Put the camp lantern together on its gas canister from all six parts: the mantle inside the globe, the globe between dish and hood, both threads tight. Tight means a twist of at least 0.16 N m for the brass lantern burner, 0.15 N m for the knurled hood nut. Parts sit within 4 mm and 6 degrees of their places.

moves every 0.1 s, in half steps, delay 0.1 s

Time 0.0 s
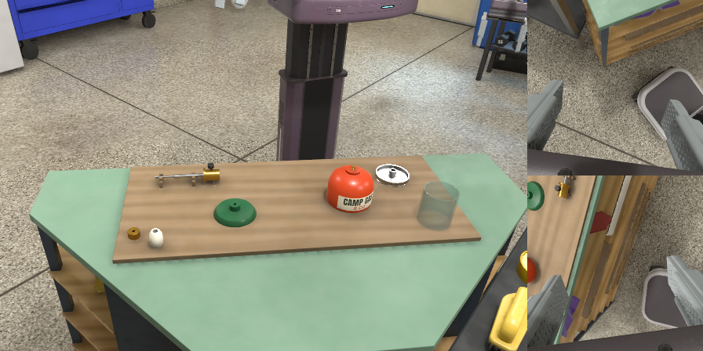C534 R481588586491591459444529578094e528480616 L675614587483590461410502543094e655502628

hold
L500498500 B502497498
B508489491
B516479483
B524468476
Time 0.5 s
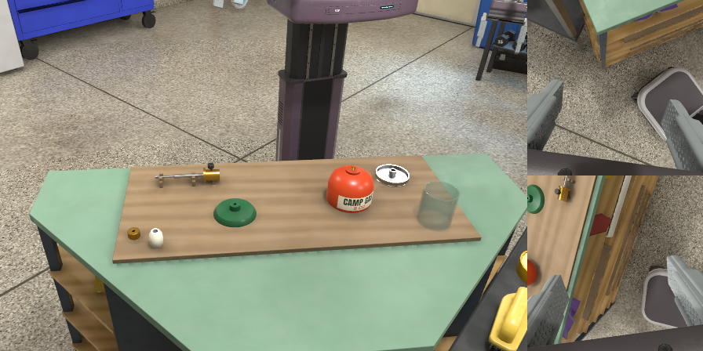C534 R478587586489590459446529579094e524480613 L672614581482590461411502546094e652502621

B530460469
B534454464
B536451462
B536450461
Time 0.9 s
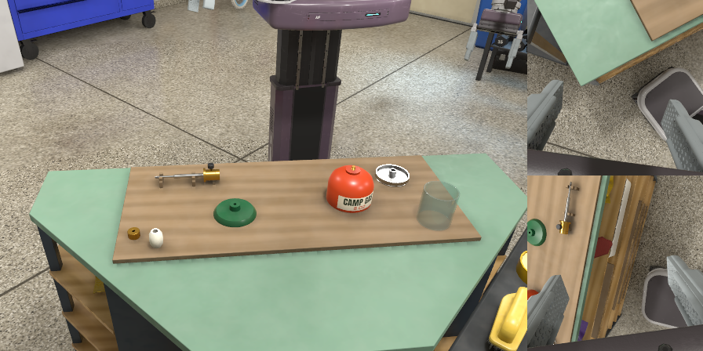C534 R460588574486591461453529584094e512480602 L653614553479590463415502553094e640502600

B535452463
B532456466
B527463471
B520472478
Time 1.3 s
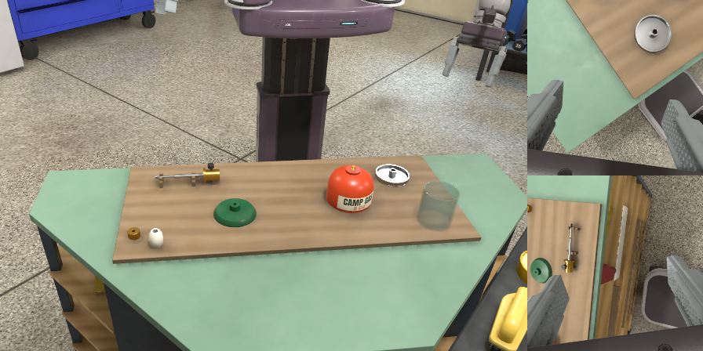C534 R436588565482591463463529588094e489480585 L626614522475591466422502563094e616502567

R505496509 B513483487
B505493495
hold
hold
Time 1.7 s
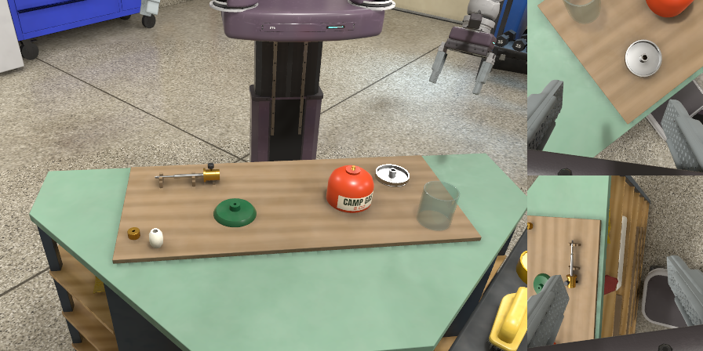C534 R431588564481591463466529589094e485480582 L619614516474591467424502565094e611502561

hold
hold
hold
hold
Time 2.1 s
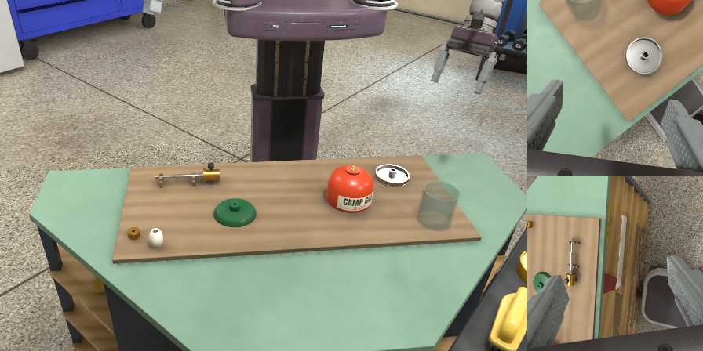C534 R432588565480591463465529589094e485480582 L620614517474590466424502565094e611502561

hold
hold
hold
R500500503503496500500
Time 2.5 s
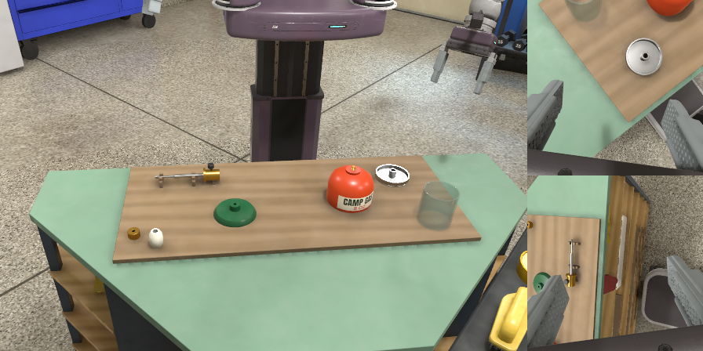C534 R432588565480591463465529589094e485480582 L620614517474590466424502565094e611502561

R497504503507488502500
R495510507511480504500
R492514512517468507500
R486514517523456509500
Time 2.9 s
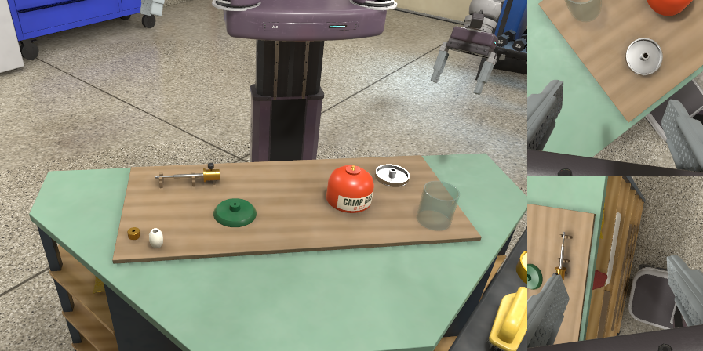C534 R432589566483593467455523586094e483480582 L620614517474590466424502565094e611502561

R483516520528446510500
R473518521530436513500
R462520520534424515500
R448520513537414518500
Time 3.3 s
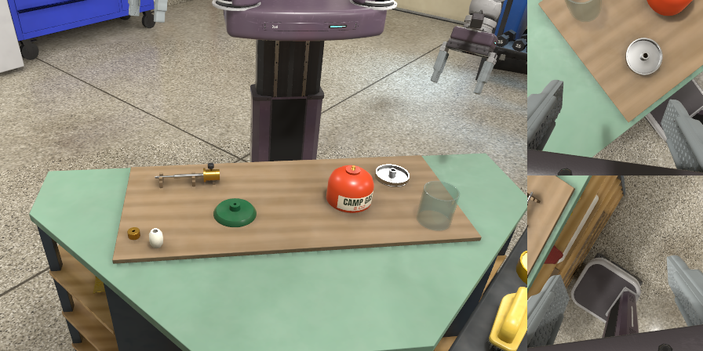C534 R427593570486597481420501560094e477481582 L620614517474590466424502565094e611502561

R436518503538404523500
R426516488538394525500
R417514469538384528500
R413514446536376529500
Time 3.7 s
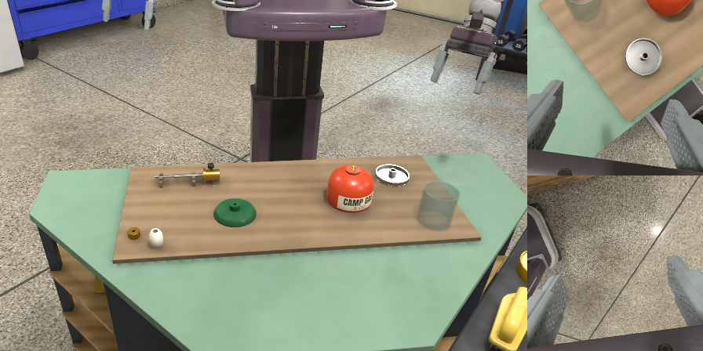C534 R412597569478598496403478486094e465484579 L620614517474590466424502565094e611502561

R416516419532370531500
R427518391529364530500
R446522367526358530500
R471526350522356529500
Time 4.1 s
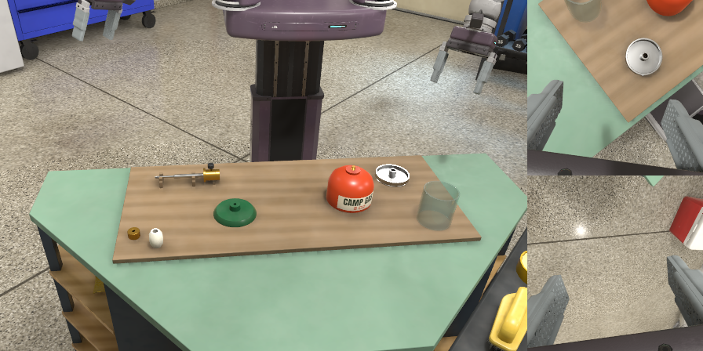C534 R394602546462592487481478404094e451491567 L620614517474590466424502565094e611502561

R500534341519354528500
R533542339517352525500
R565546349514352522500
R592550368510356518500
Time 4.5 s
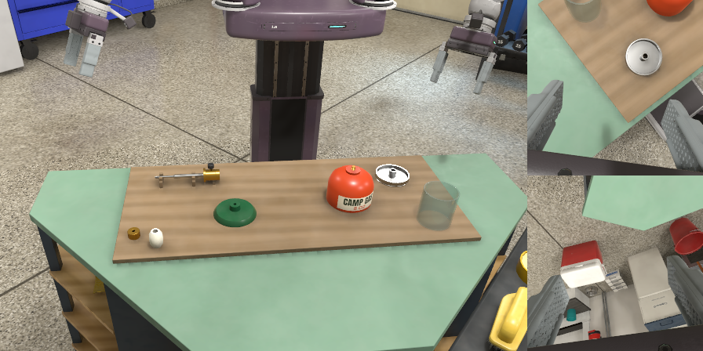C534 R397610516471589465571496429094e444497556 L620614517474590466424502565094e611502561

R610554392507360515500
R619556421505364512500
R623558446505370509500
R620558473507378505500
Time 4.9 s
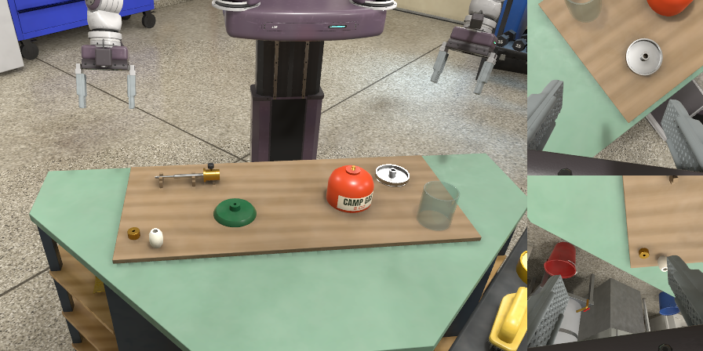C534 R424625492508591459593508537094e441510538 L620614517474590466424502565094e611502561

R610554495507388502500
R594548511506398500500
R579542521506408498500
R562536528506420498500
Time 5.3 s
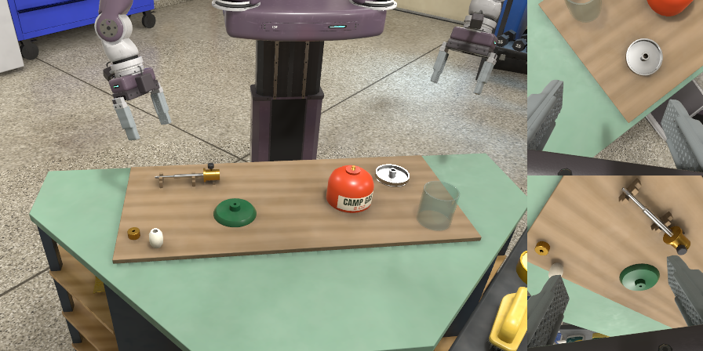C534 R443635492530593478546506589094e443517529 L620614516474590466424502565094e611502561

R547532530506432498500
R536526527506446498500
R525518523504458499500
R514510517503472500500
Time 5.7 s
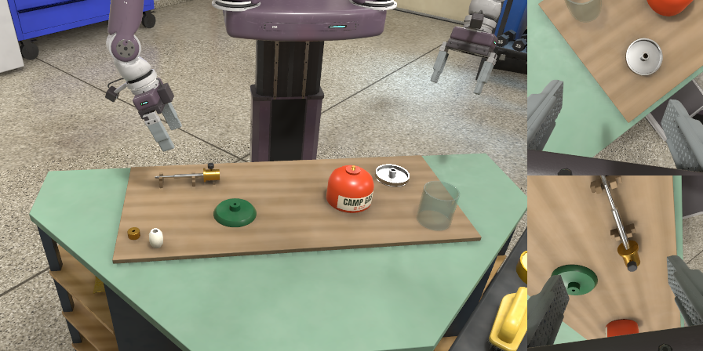C534 R453642498537593501496501600094e447525521 L620614517474590466424502565094e611502561

R509506511503484500500
hold
hold
hold
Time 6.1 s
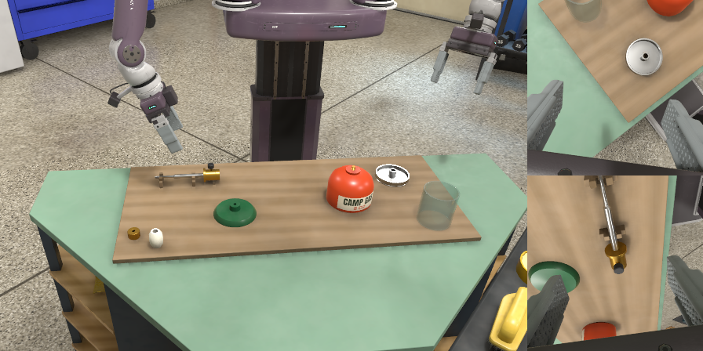C534 R454643499537593504489500599094e448526520 L620614517474590466424502565094e611502561

hold
R500498503
R500496503
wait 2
R501498504
hold
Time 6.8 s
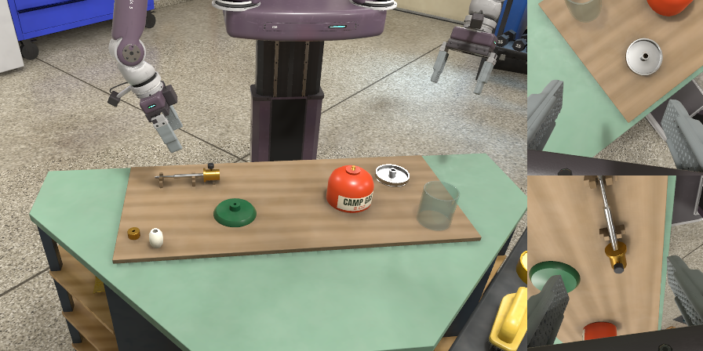C534 R454643499537593504489500599094e448526520 L620614517474590466424502565094e611502561

R500502503499500498470 L497498500
R500520503 L477492488498502501500
R500542503 L454484474
R500554500 L431476460498504501500
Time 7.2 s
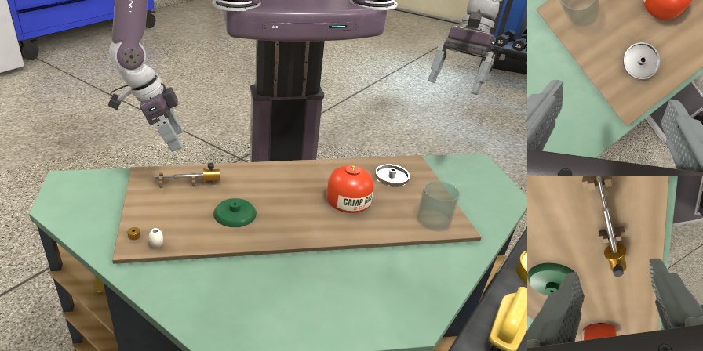C534 R454647500538593504489500599064e447530519 L615612514473590466424502565094e608501560

R500556500 L414472450498504504500
R500548503 L410470448497504505500
R501538504 L412470447497506505500
R501520504 L410470448497506505500
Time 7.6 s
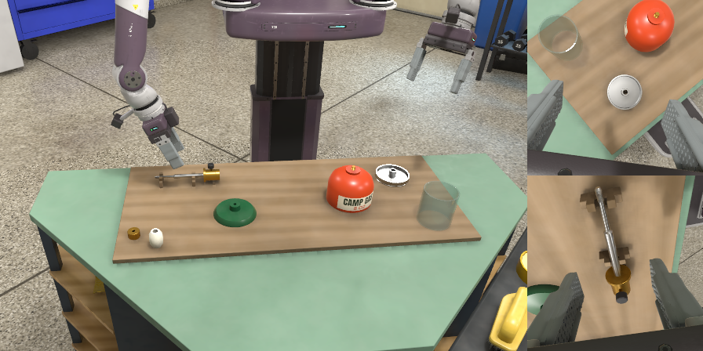C534 R454659500538592504489500599064e445540517 L596607502470589466427501568094e598498557

L410470448497504505500
R501498502 L412470447495504507500
L414470447494506505500
L428474457
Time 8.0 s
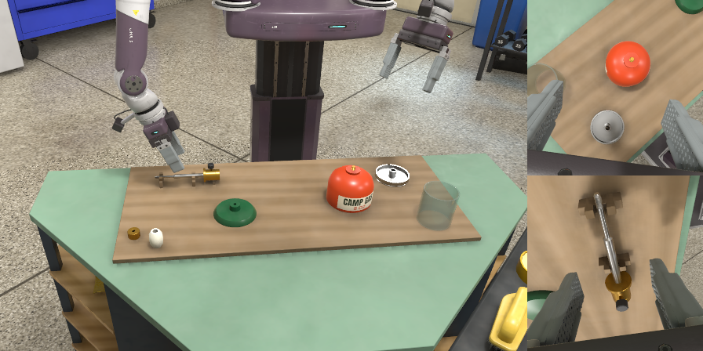C534 R454659500538593504489500599064e445540517 L579601491467588465428500570094e591496554

L447480469498504504500
L473488484498502504500
hold
L501496502
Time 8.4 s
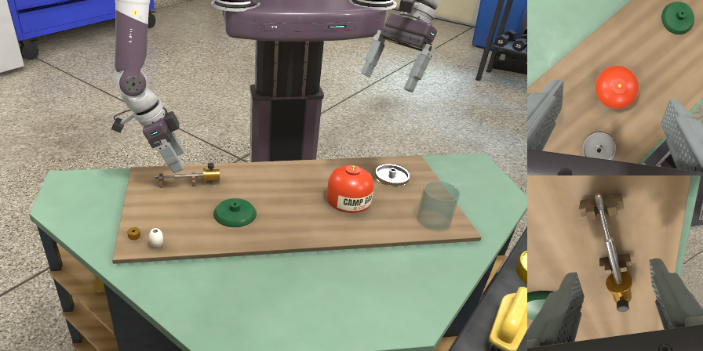C534 R454659500538593504489500599064e445540517 L569598485465587465430500571094e585496551

hold
hold
hold
hold
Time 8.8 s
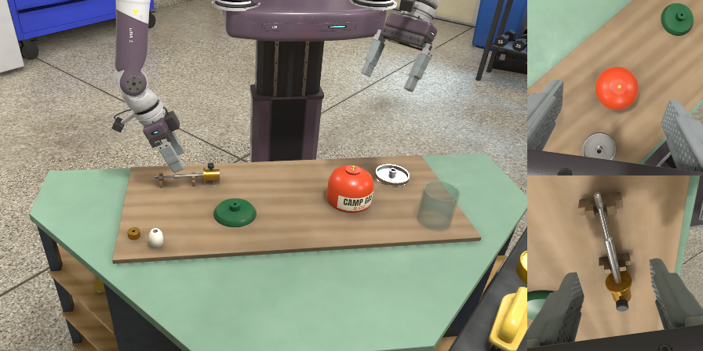C534 R454659500538593504489500599064e445540517 L569598485464587465430500571094e585496551

L504498505
hold
L504498505
hold
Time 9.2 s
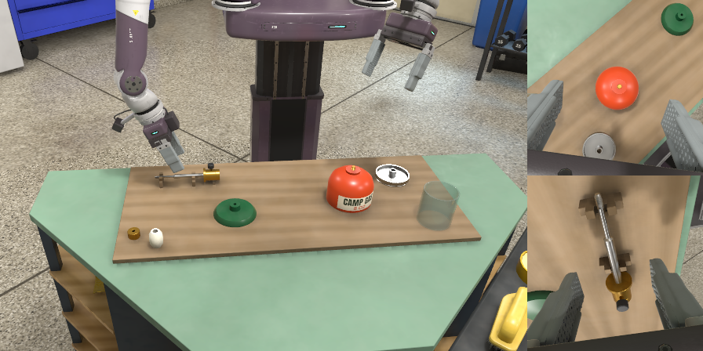C534 R454659500538593504489500599064e445540517 L569598485464587465430500571094e585496551

hold
hold
R506514500500500500472
R508530501
R508538501
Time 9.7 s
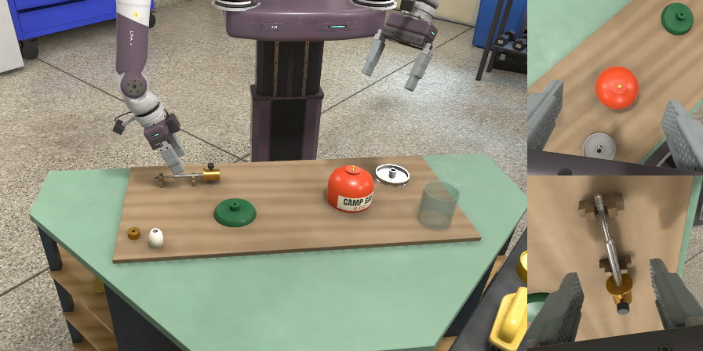C534 R455663500538592504489500599036e445544516 L569598486464587465430500571094e585496551

R504540502
R503538503498502501500
R501530502
R501516502
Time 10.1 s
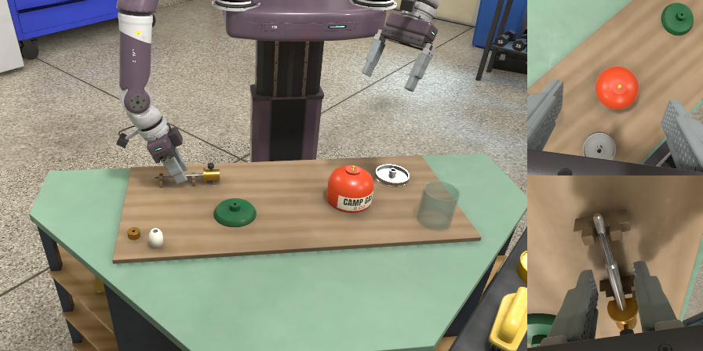C534 R455671499538593504490500599036e445551515 L569598485464587465430500571094e585496551

hold
hold
hold
hold
R501498502500500500464
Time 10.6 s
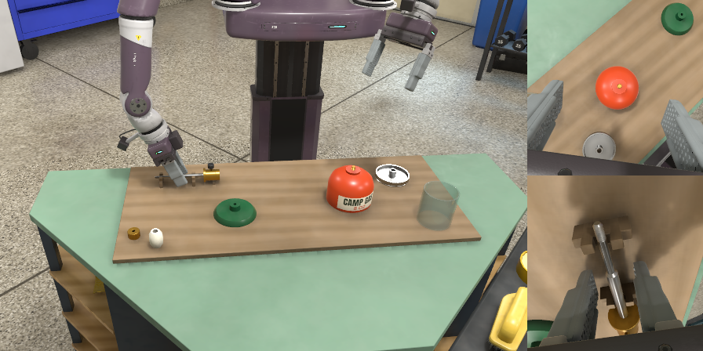C534 R455672499537593504490500599036e445552515 L569598486464587465430500571094e585496551

hold
hold
hold
R503484503
R503458503
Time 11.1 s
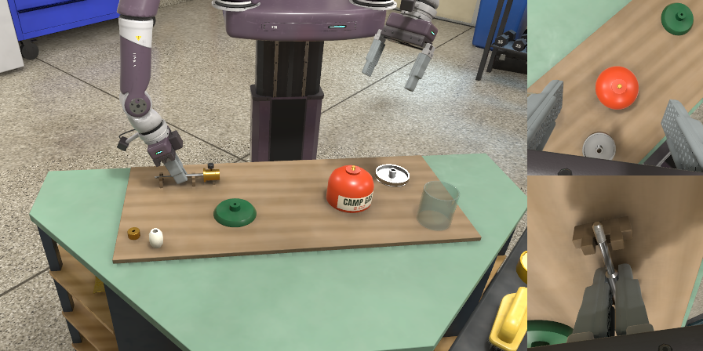C534 R455672499538593504490500599009e445552515 L569598486464587465430500571094e585496551

R511436501494494500500
R526424496486484499500
R537432494479478500500
R544452493475474498500
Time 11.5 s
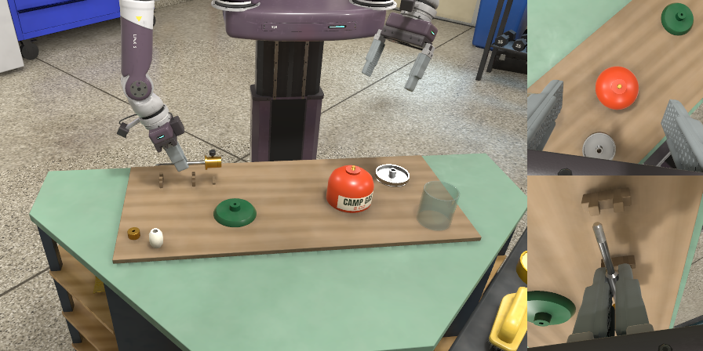C534 R458659499536593499482508598009e449536516 L569598486464587465430500571094e585496551

R546468492473474497500
R543474492475474498500 L501498502
R543476492475474498500
R544476493473474497500
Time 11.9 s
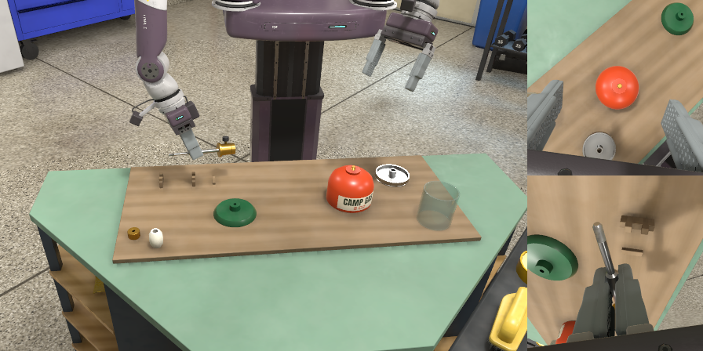C534 R468652496537592489464526590009e454531517 L569598485464587465430500571094e585496551

R546476495472474498500
R546476495473472500500
R544474493475472498500
R544474493473474497500
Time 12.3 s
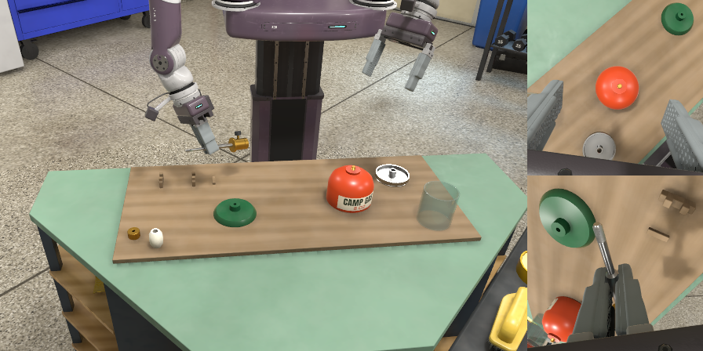C534 R476648495540589480449540576009e458528519 L569598486464587465430500571094e585496551

R544476493473474497500
R544476493473472500500
R546476495475474498500
R547474493473474497500
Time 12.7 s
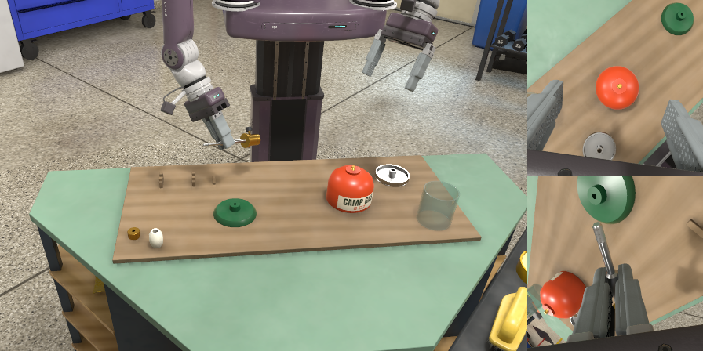C534 R485643492545584471436553555009e464526521 L569598485464587465430500571094e585496551

R546474495473474497500
R546474495473472500500
R546474495473472500500
R544476496475474498500e517498498
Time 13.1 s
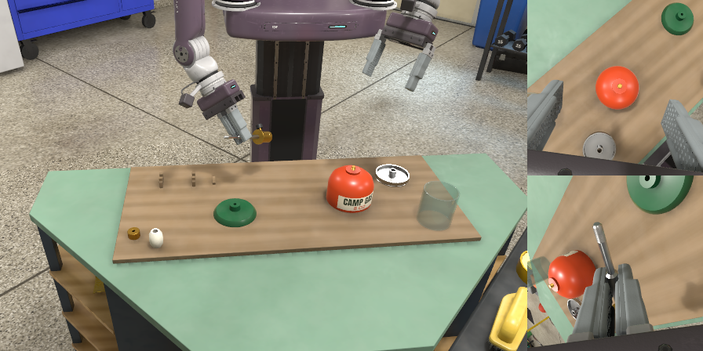C534 R495638490552578465427562529009e469525523 L570598485464587465430500571094e585496551

R544476496475474498500e516500497
R544476496475474498500e516500497
R544474496473474497500
R544474496473474497500
